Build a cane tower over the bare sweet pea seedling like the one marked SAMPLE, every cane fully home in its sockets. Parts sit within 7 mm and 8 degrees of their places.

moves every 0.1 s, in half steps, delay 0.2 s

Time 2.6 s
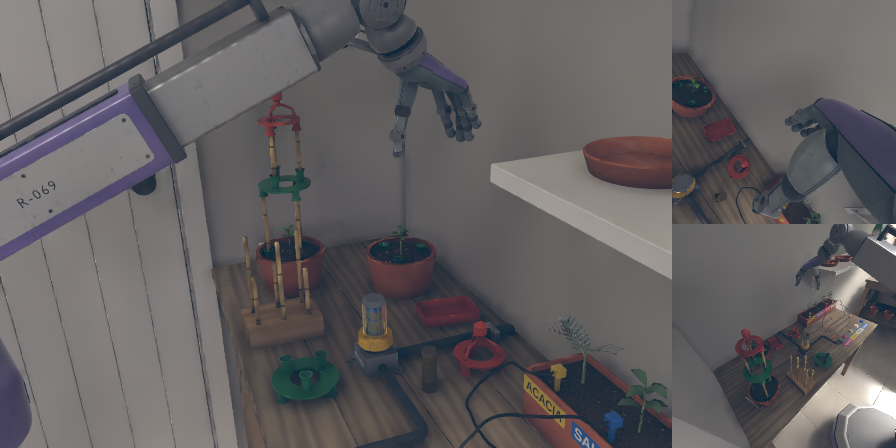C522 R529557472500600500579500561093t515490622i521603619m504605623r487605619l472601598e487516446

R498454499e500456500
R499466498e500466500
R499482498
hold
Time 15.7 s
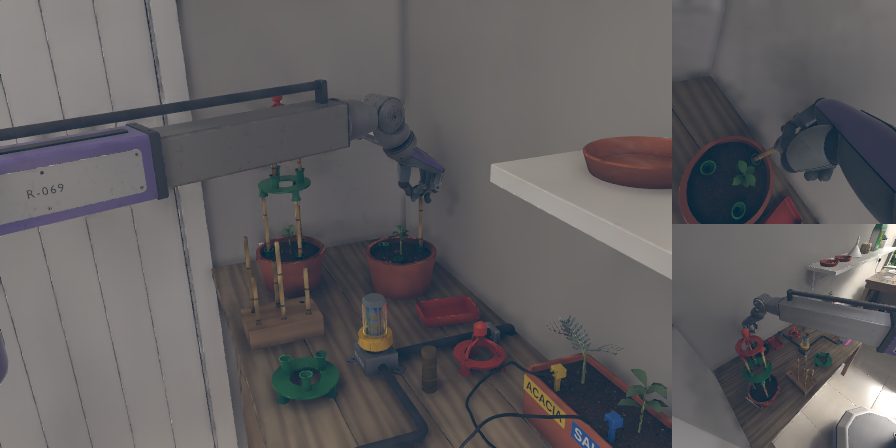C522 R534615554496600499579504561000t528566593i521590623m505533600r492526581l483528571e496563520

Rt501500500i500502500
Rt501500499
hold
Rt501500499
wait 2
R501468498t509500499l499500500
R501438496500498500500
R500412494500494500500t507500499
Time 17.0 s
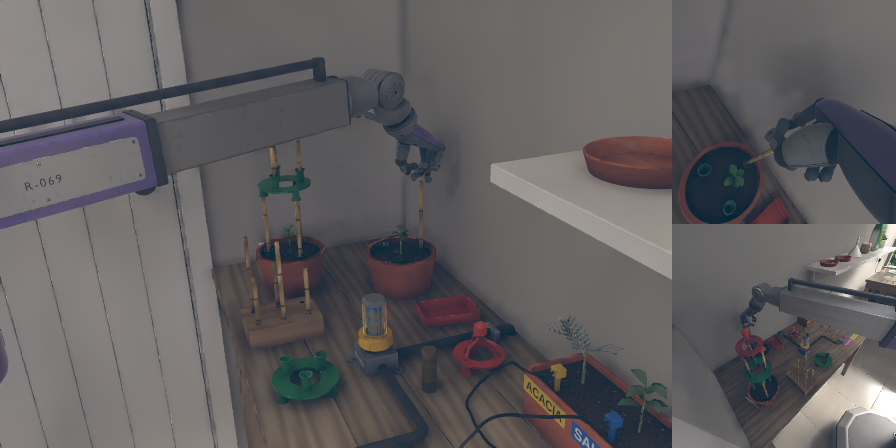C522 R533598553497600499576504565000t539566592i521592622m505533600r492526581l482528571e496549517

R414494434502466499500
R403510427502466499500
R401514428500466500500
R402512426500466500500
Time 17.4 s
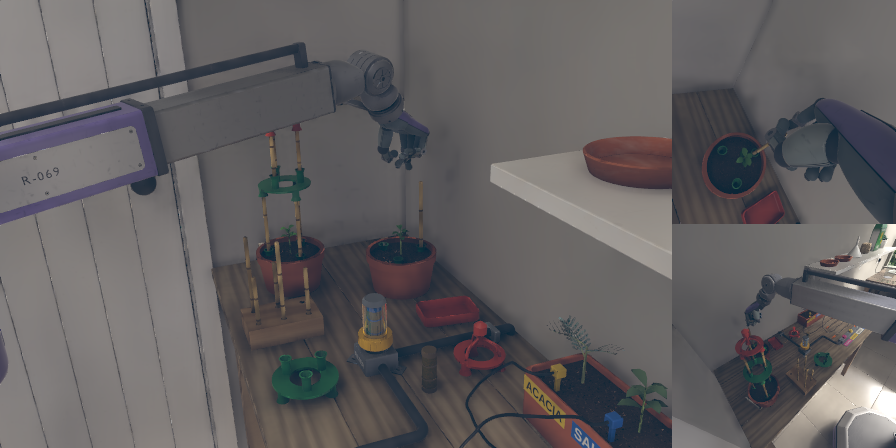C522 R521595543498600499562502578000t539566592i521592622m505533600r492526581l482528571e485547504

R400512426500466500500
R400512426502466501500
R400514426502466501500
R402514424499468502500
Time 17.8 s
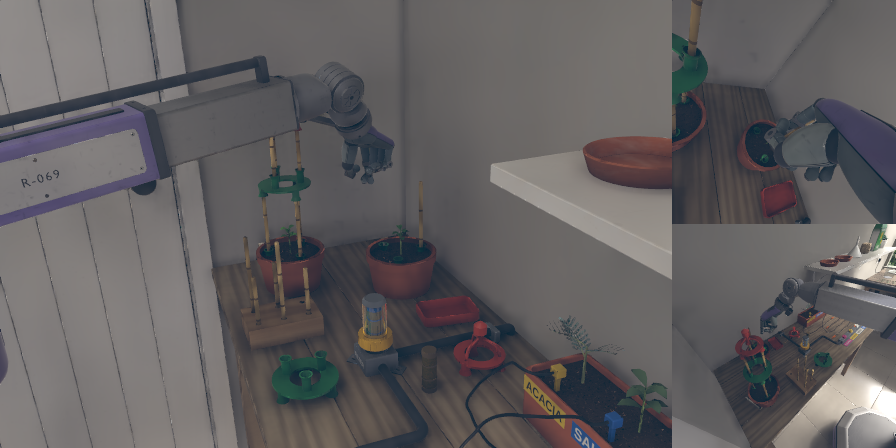C522 R500598529499600499541501591000t539566592i521592622m505533600r492526581l482528571e471549489

R402512426499468502500
R400512426500466500500
R402512426500466500500
R410512433500470500500
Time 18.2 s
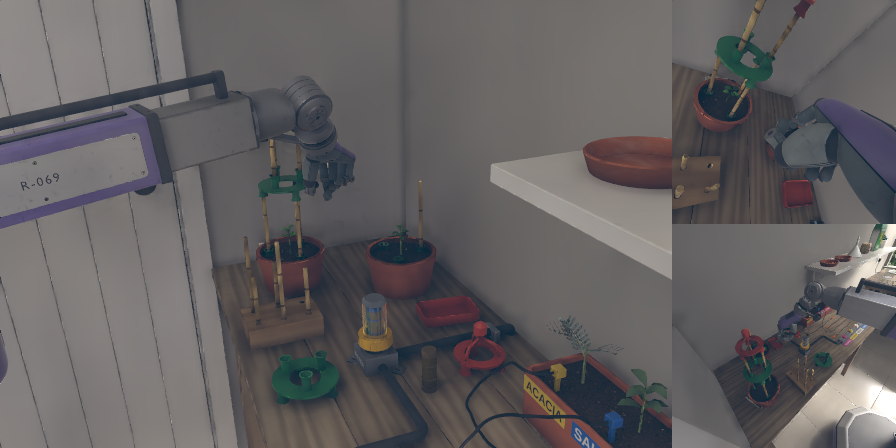C522 R482600515500600500521500598000t539566592i521592622m505533600r492526581l482528571e458552475

R424510443499474502500
R452506462499484502500
hold
hold
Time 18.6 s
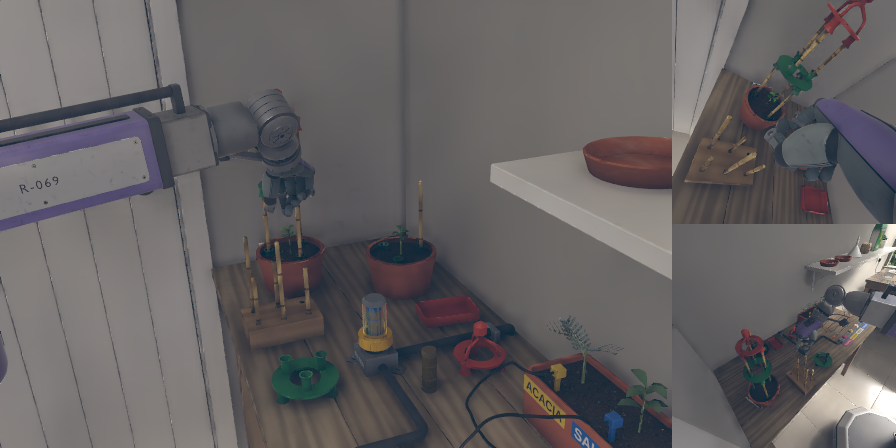C522 R468602504500600500505500600000t539566592i521592622m505533600r492526581l482528571e448554465

hold
hold
hold
hold
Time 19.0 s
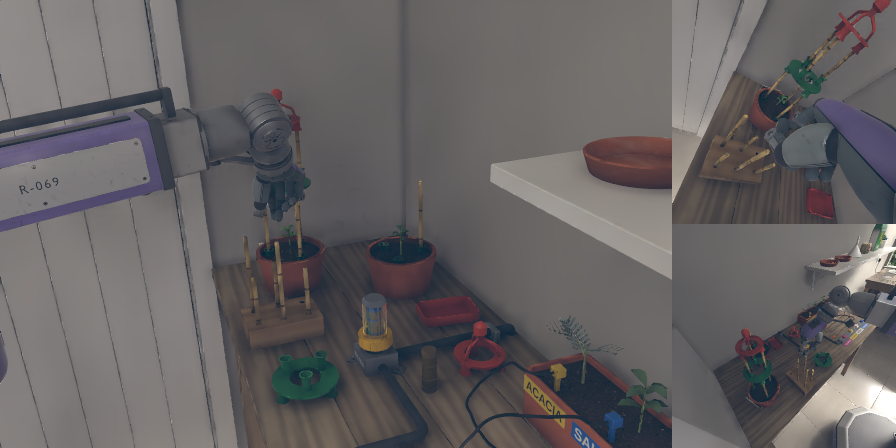C522 R467602504500600500504500600000t539566592i521592622m505533600r492526581l482528571e448554465

R501502498
hold
hold
hold
R500526500
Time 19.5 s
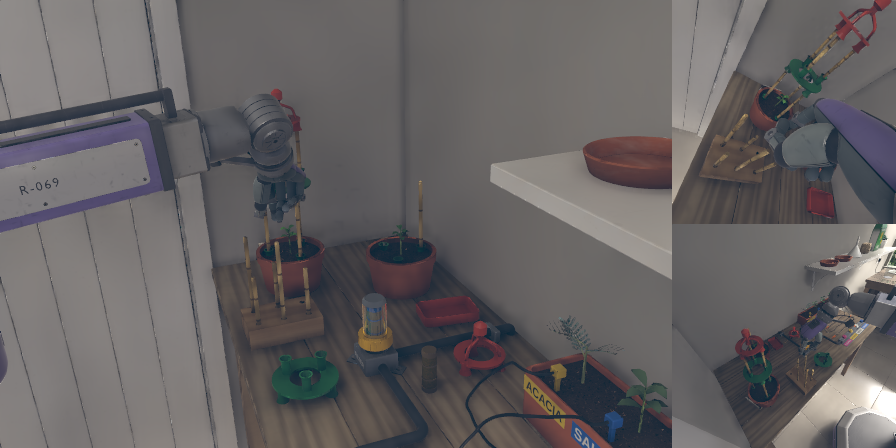C522 R468603504500600500504500600000t539566592i521592622m505533600r492526581l482528571e448554465

R502556501
R502576501
R502576501
R496568499
R494556498
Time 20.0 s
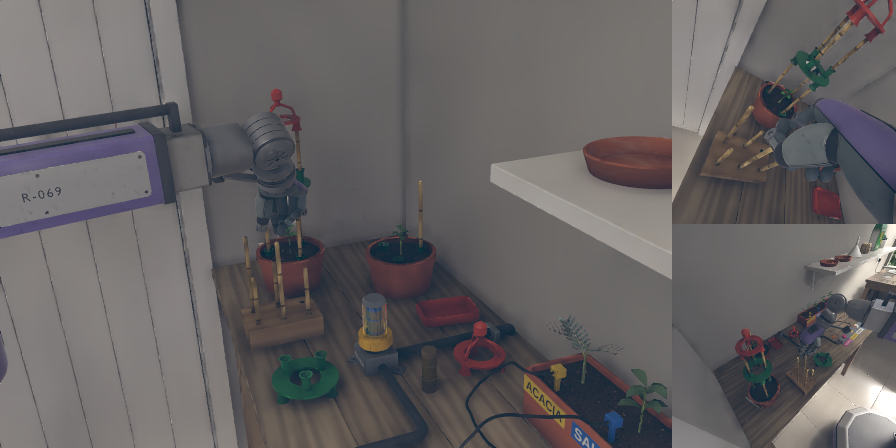C522 R468613504499600500504500600000t539566592i521592622m505533600r492526581l482528571e449564465

R494534498
hold
hold
hold
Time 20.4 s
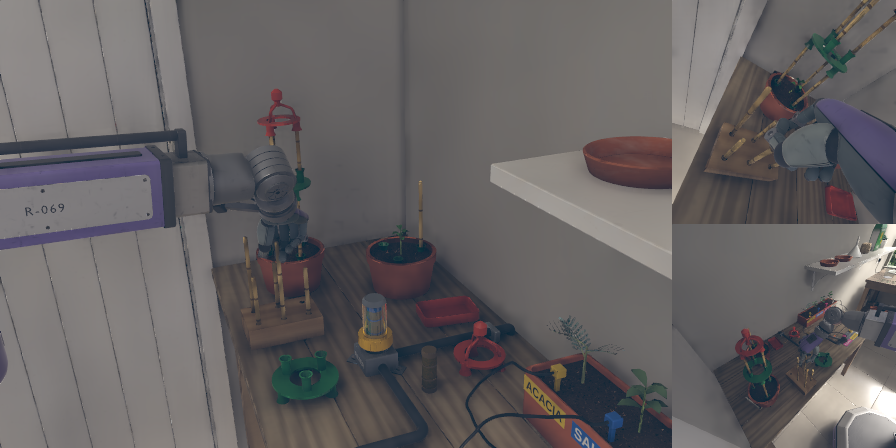C522 R467623504500600500504500600000t539566592i521592622m505533600r492526581l482528571e448570465

Rt490506501
hold
Rt490506501
Rt494503502
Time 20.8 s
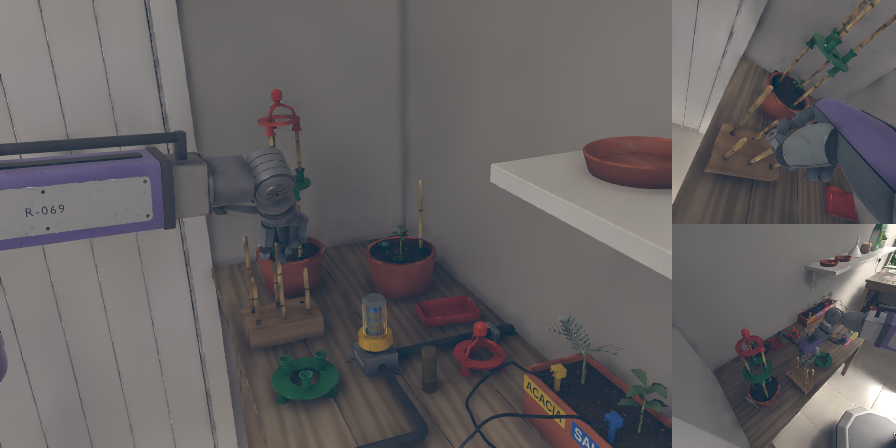C522 R467623504500600500504500600000t532570593i521592622m505533600r492526581l482528571e448570465

hold
Rt496501498m500500499
Rt497501495
Rt497498497
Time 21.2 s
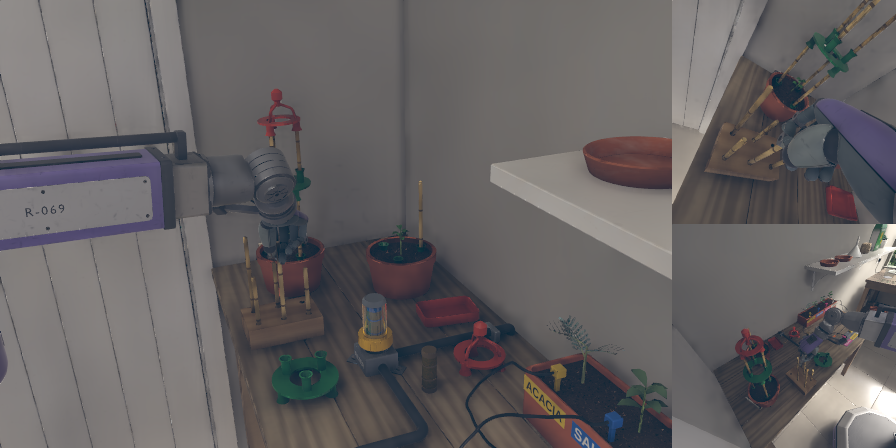C522 R467623504500600500504500600000t526572594i521593622m505533600r492526581l482528571e448570465

Rt498497498
Rt497497498m501501500
Rt497499496
hold
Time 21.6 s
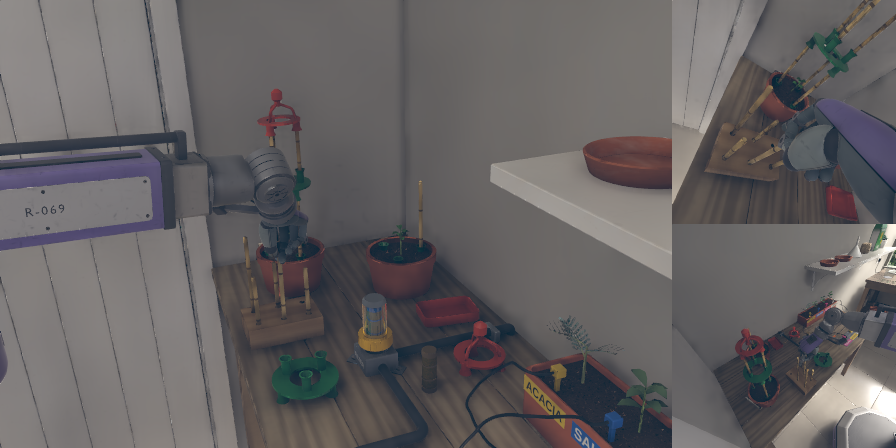C522 R467623504500600500504500600000t525570591i521593622m506533598r492526581l482528571e448570465

hold
R501466498t500502499m500499500
R500432500
R506406510
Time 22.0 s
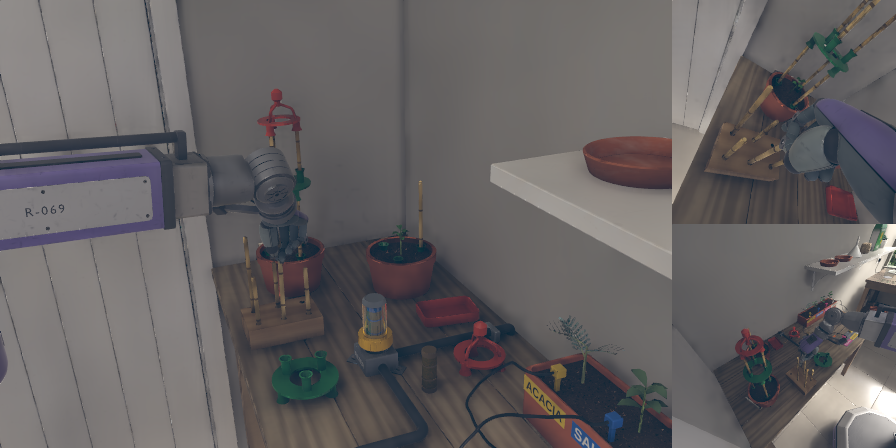C522 R467619504500600500504500600000t525570589i521593622m507533598r492526581l482528571e448569465

R512404526m500499500
R531426556502500501500
R550452584
R568476601
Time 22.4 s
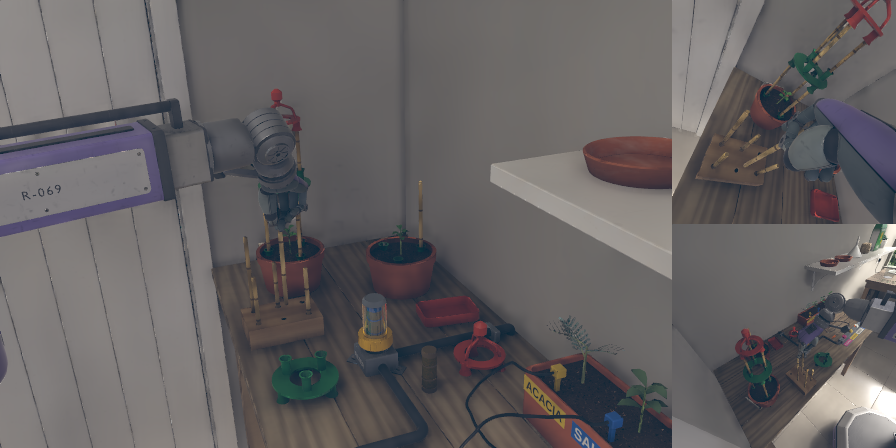C522 R471604511500600500504500600000t525570589i521593622m507533599r492526581l482528571e450556469

R579484601
R590488590
R599488578
R610488562
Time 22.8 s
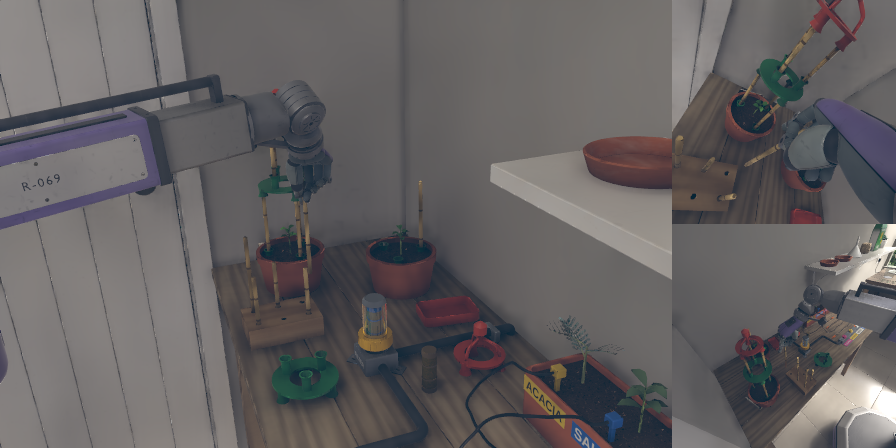C522 R483601527499600500504500600000t525570589i521593622m507533599r492526581l482528571e465552486

R616488547
R624490531
R624490516
R614490505
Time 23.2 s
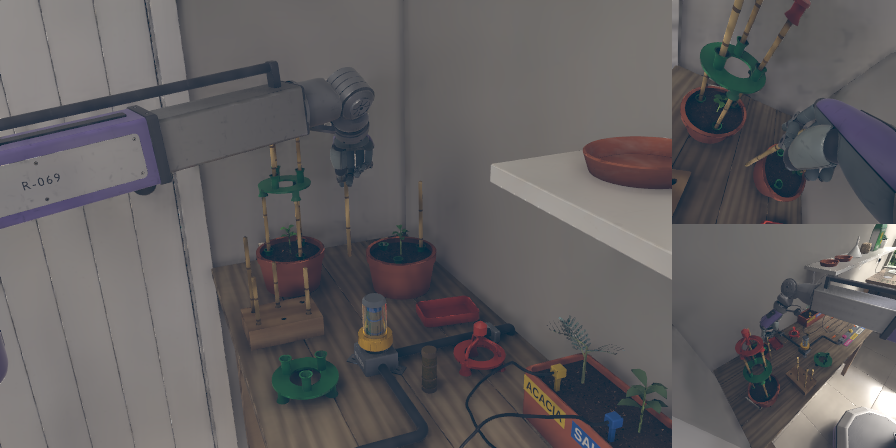C522 R504599538499600500504500600000t525570589i521593622m507533599r492526581l482528571e486550496

R597490501
R561494497
hold
R501498498501502498500
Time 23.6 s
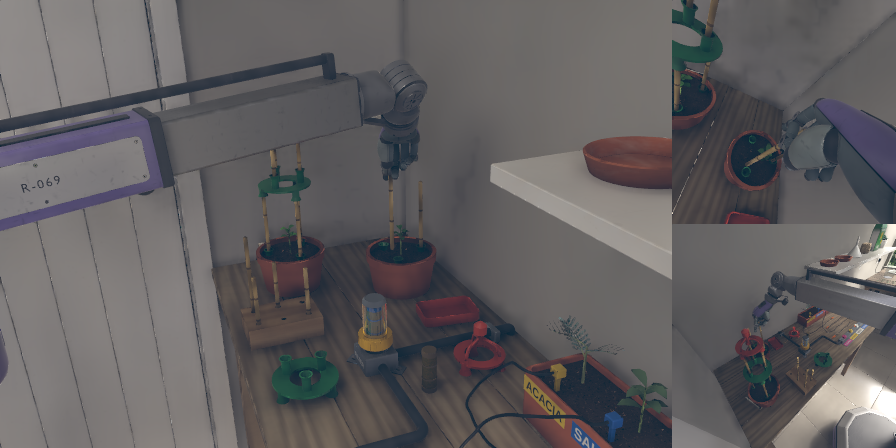C522 R523598539499600500504500600000t525570589i521593622m507533599r492526581l482528571e504549498

hold
hold
R500512494
R499528487499500502500
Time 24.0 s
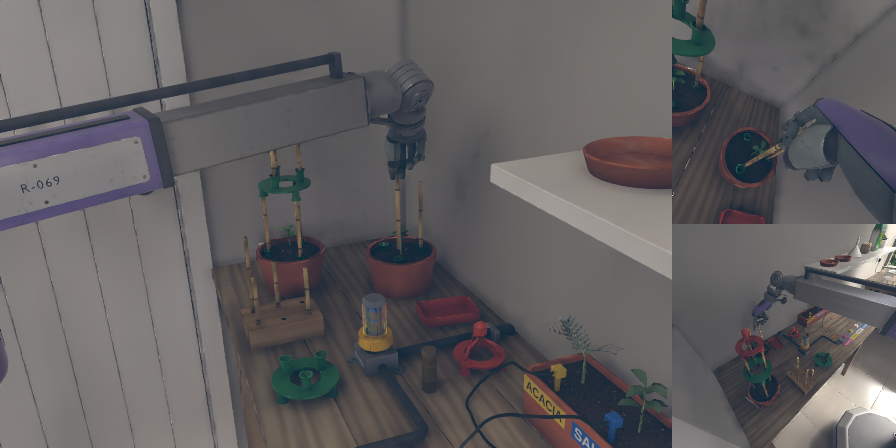C522 R524598539500600500505500600000t525570589i521593622m507533599r492526581l482528571e504549498

R499536487
R498534493
R499536498
R499544498
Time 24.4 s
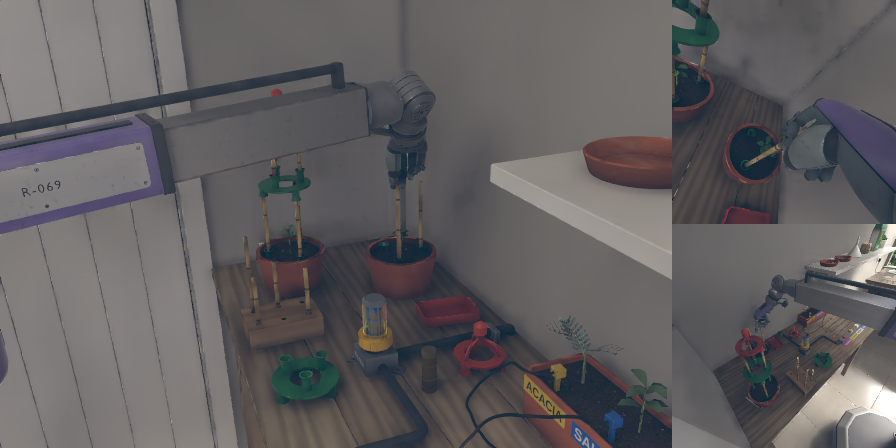C522 R524604537499600500505500600000t525570589i521593622m507533599r492526581l482528571e504554497

R499552498
R499548498
R499534498
hold
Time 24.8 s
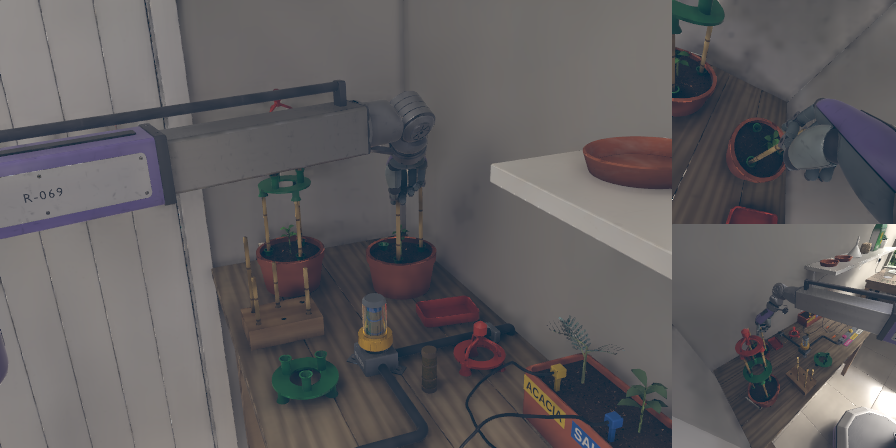C522 R524614537499600500505500600000t525570589i521593622m507533599r492526581l482528571e504562497

hold
hold
hold
Rt500497504m500501501
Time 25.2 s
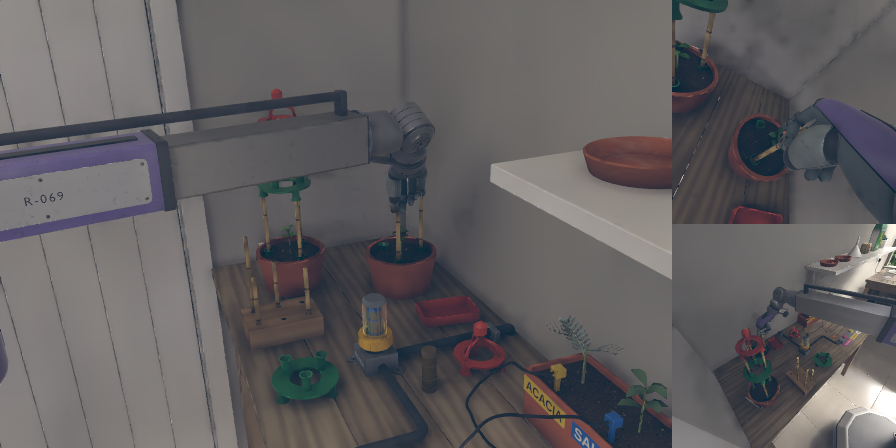C522 R524615537499600500505500600000t525571589i521593622m507533599r492526581l482528571e504564497

hold
Rt501497504
Rt502497504m499501501
Rt502497504
Rt502497504
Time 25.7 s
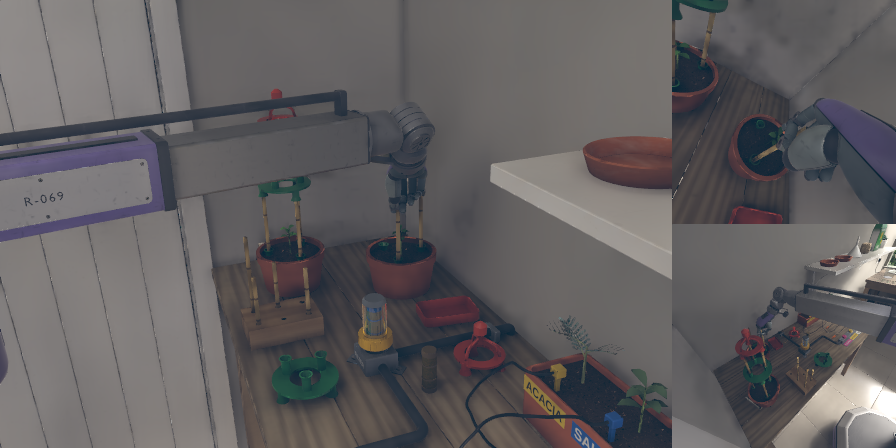C522 R524615537499600500505500600000t526568592i521593622m507534600r492526581l482528571e504564497

Rt502497503
Rt502499501m500499499
Rt502501499
Rt502502498
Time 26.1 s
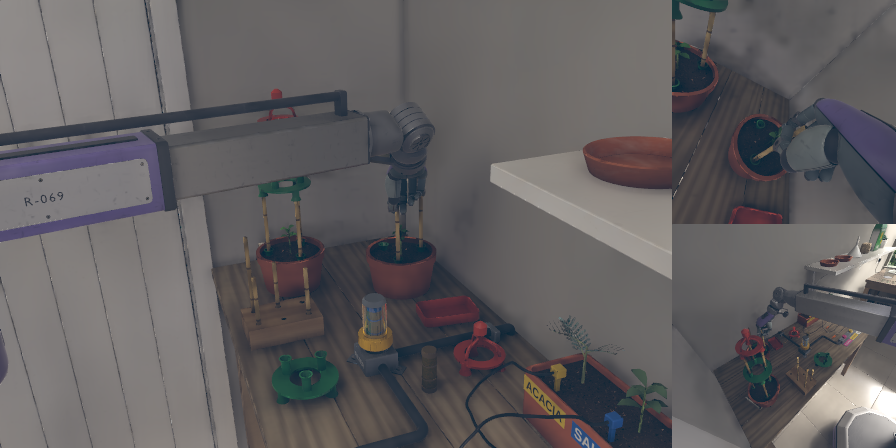C522 R524615537499600500505500600000t528565597i521593622m506534600r492526581l482528571e504564497

hold
Rt502501499
hold
hold
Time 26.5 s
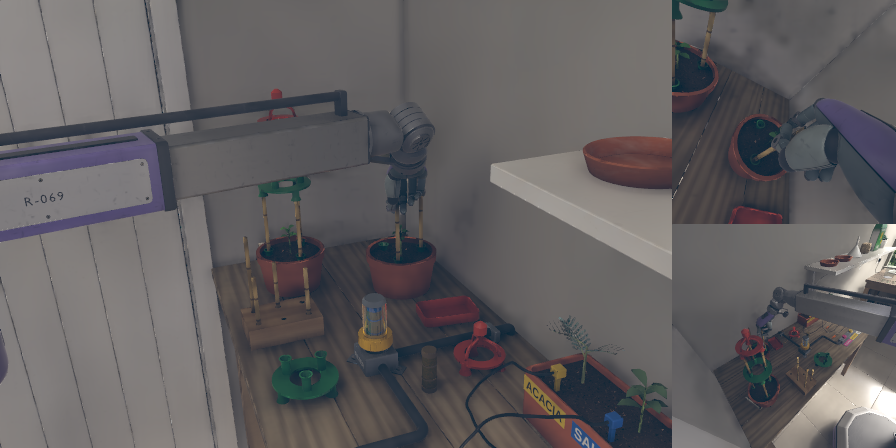C522 R524615537499600500505500600000t532566595i521593622m506533599r492526581l482528571e504564497

Rt501501500
R498496499t501501500
hold
Rt501500500
Rt501500500
hold
Rt501500500
R499482498t509499505
R501456496
R501428496500498500500
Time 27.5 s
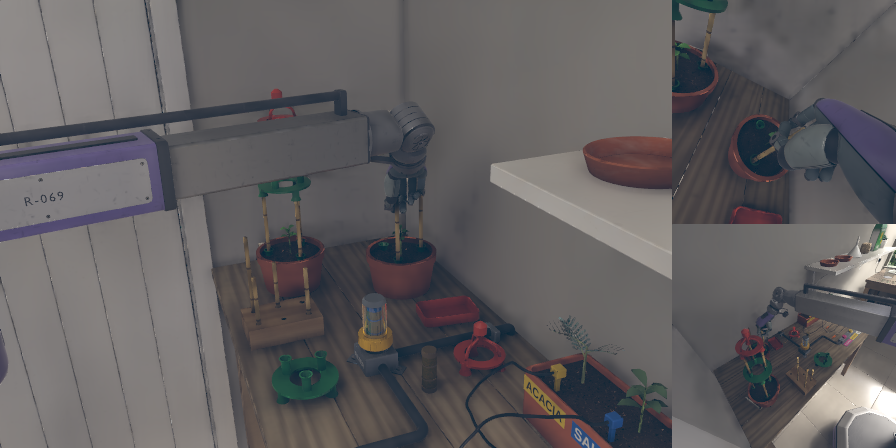C522 R524614537499600500505500600000t535567596i521593622m506533599r492526581l482528571e504564497

R497414497t503500503
R472426490500494500500t501500502
R436454477500488500500
R406482465500484500500t500499501
